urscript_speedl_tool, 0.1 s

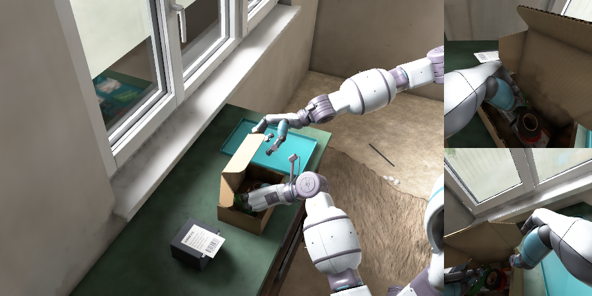R 122 988 1070, -54 57 -62, -76 0 65, 33, tips 21 22 153, 21 95 155, 9 55 92. L 63 1054 891, -39 70 60, 84 -1 55, 0, tips 25 -50 152, 26 -65 155, 8 -56 79. Camera 1886, -1 68 73, 100 2 0

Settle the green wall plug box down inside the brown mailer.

speedl(in_tool([-0.008, -0.122, 0.027, 0.27, -0.02, -0.20]), a=5) # right
rq_move(187) # right
set_thumb([0.000, 0.000, 0.000]) # right
set_index([0.000, 0.000, 0.000]) # right
set_middle([0.000, 0.000, 0.000]) # right
speedl(in_tool([0.003, -0.002, -0.003, 0.00, 0.00, 0.00]), a=5) # left
rq_move(255) # left
set_thumb([0.000, 0.000, 0.000]) # left
set_index([0.000, 0.000, 0.000]) # left
set_middle([0.000, 0.000, 0.000]) # left
